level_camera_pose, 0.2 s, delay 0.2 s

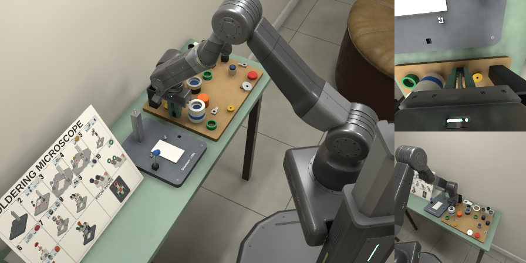R -84 1219 1098, 0 100 0, -87 0 49, 17. Base. Camera 1236, -1 77 64, 100 1 0
R479805525500600500413500549017 B500500500

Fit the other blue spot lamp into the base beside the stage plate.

R479801524500600500413500550007
